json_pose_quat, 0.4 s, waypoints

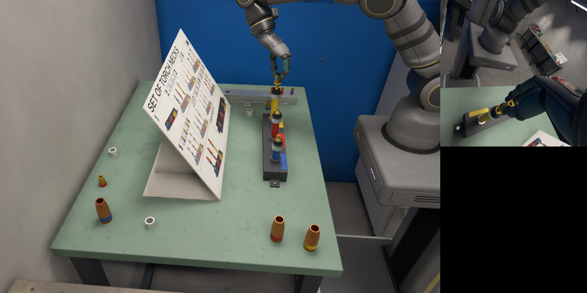R 421 -91 192, -5 -3 -100, -63 77 1, 8, tips 13 28 105, 20 47 106, 5 49 105. Base. Camera 515 743 627, 6 -76 -64, -100 -8 0
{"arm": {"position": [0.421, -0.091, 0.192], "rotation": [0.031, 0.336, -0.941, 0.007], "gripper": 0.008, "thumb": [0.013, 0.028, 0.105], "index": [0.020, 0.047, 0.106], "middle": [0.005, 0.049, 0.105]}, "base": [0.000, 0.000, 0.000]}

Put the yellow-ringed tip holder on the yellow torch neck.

{"arm": {"position": [0.421, -0.090, 0.183], "rotation": [0.050, 0.336, -0.941, 0.012], "gripper": 0.000, "thumb": [0.015, 0.033, 0.104], "index": [0.019, 0.043, 0.105], "middle": [0.005, 0.048, 0.104]}}
